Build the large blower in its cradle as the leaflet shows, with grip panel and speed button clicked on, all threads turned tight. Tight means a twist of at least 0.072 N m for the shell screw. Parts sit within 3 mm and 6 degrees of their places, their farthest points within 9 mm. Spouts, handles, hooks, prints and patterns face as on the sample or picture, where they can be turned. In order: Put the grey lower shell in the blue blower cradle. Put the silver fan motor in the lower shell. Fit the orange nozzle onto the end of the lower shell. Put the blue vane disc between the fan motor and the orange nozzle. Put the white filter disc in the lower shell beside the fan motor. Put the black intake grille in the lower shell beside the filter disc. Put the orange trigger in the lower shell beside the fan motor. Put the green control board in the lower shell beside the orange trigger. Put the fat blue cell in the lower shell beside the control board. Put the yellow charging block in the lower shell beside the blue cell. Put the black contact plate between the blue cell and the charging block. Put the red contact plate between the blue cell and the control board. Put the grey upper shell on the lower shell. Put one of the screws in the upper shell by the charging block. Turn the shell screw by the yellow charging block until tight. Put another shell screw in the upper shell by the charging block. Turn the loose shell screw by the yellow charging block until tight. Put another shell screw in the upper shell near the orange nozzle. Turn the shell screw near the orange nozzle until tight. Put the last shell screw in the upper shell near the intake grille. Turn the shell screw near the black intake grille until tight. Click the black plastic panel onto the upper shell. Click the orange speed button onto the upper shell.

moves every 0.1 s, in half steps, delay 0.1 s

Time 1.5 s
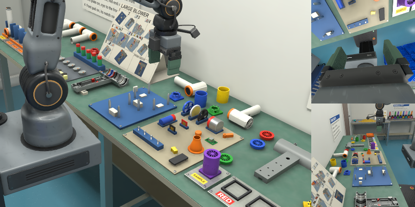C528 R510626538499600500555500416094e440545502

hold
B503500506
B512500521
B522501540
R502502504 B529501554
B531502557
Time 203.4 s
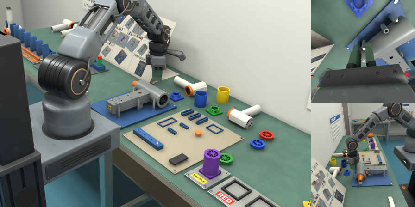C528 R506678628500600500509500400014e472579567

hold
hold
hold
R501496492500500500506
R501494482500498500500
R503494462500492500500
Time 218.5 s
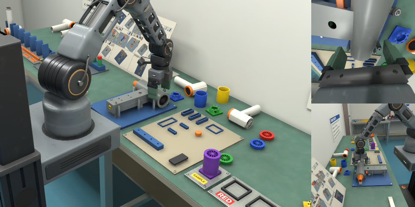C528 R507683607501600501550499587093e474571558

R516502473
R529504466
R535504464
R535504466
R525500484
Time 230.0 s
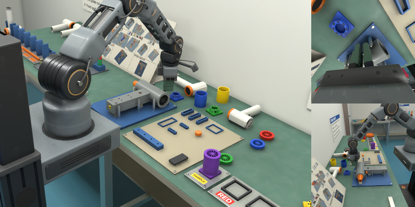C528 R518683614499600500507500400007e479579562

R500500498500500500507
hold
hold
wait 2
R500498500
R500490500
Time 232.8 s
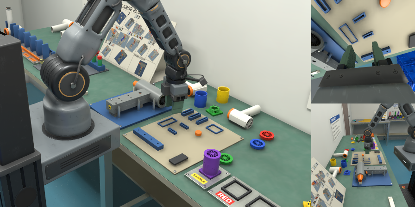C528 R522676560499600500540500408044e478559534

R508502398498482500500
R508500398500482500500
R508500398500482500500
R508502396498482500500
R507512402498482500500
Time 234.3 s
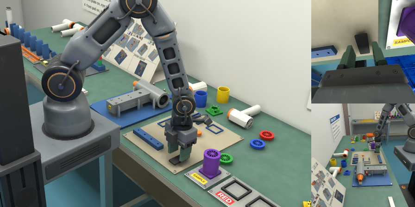C528 R525691515499600500564501423044e491564513

R500520500
R500522500498498500500
R500518500
R500512500500500500500
hold
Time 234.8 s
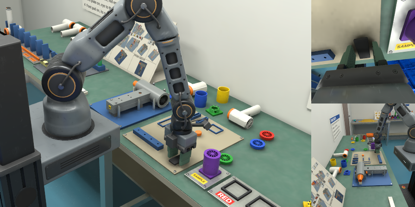C528 R525696515499600500565500424044e495567513

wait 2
R500500500500500500460
R500500500500500500460
R500500500500500500460
hold
R500500500500500500462
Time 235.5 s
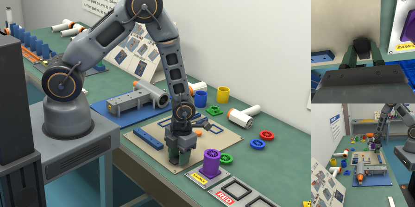C528 R525696515499600500564500423033e495567513

hold
hold
hold
R500488500
R500468500
R498446502
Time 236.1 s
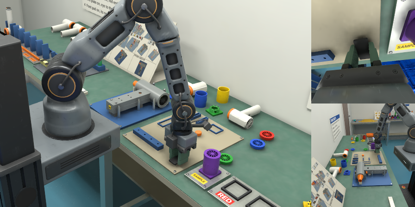C528 R526695515499600500564500423029e494566513

R496428506
R486424523
R470436550
R456458573
R447482586
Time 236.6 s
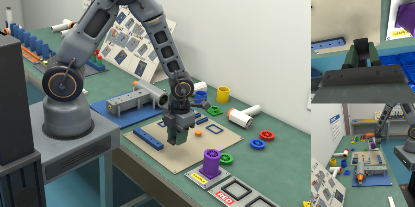C528 R522678520500600500564500423029e479555515

R443498590
R443502590
R443502592
R445502592
R445502592502502500500
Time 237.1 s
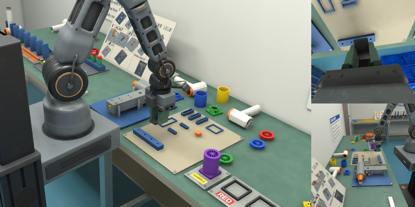C528 R507676544500600499564499423029e470552525

R443502592
R443502592
R443502594
R443502594
R445500592
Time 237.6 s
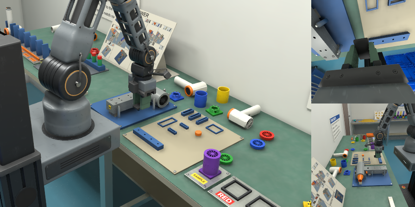C528 R491676568500600499564499423029e463553536

R447502588
R450506580
R461514565
R475522544
R488520523
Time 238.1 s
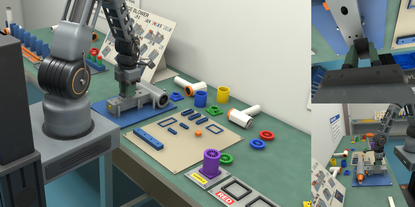C528 R478677590500600499564499423029e458556548

R495510508
hold
hold
hold
R500506500
R500512502
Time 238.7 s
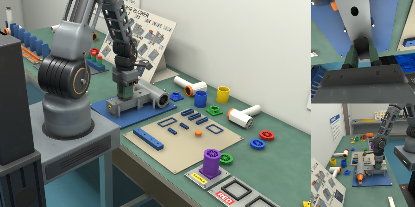C528 R476680593500600499564500423029e458558551

R500514502
R500510500
R500506500
hold
hold
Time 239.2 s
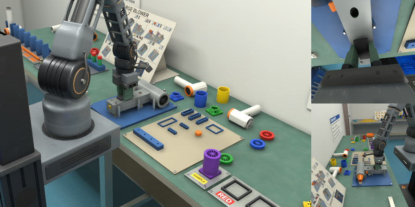C528 R476682593500600499564500423029e459559553

R502510500
R502518500
R500524500
R500530500
R502532500
hold
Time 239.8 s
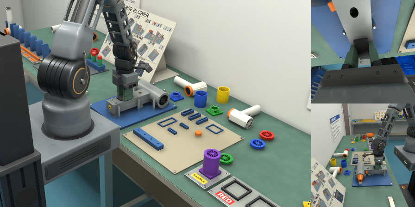C528 R476682593500600499564500423029e459560553

R502526500
R502518500
R500508500
R500498500
R500496500
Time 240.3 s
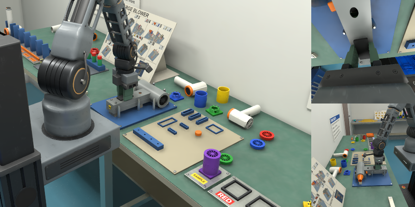C528 R476682593500600499564500423029e459560553

hold
hold
R502498500500502500510
hold
hold
hold
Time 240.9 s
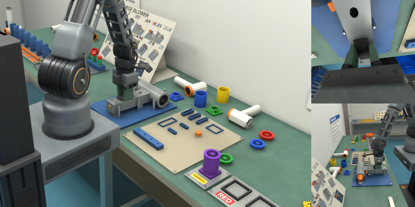C528 R476682593499600499564500423029e459560553

hold
hold
hold
R500492500
R500482500
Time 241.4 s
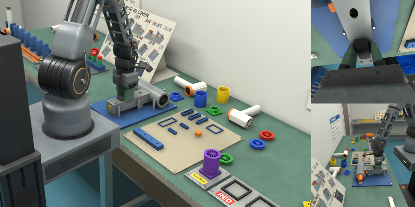C528 R476682593499600499563500422039e459559553

R498476500
R498476500
R500484500
hold
hold
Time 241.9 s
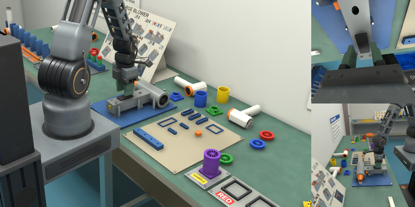C528 R476677593500600499563500422039e457557549

R502500498
R508498495
R517498491
R533498482
R550498472
R569500461
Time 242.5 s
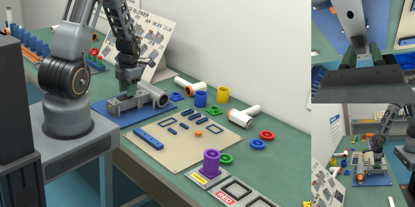C528 R480676591499600499563500422039e459556548

R582500454500498498500
R588500450
R590500449
R590500447500500500500
R590500449
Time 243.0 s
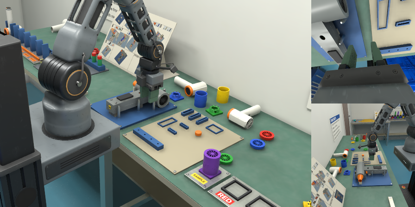C528 R502676579500600500564500423039e469557542

R590500449
R592500449
R592500449
R590502449
R586510450
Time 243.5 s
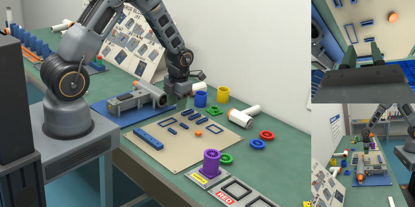C528 R526676565499600500564501423039e481561536

R580522456
R559544466
R536562481
R515558493
R504542498
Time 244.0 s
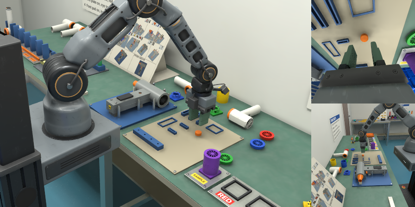C528 R544685555499600500564501423039e494571533

R500522500
hold
hold
hold
hold
R500512500
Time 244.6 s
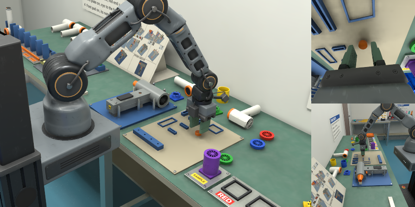C528 R545691555499600500564500423039e497574534

R498522500
R498526500
R500522500500498500500
R500512500
hold
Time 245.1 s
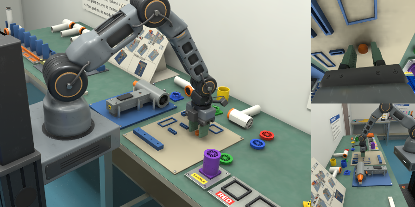C528 R545696555499600500564500423039e499577535

hold
hold
R500500500500500500461
hold
hold
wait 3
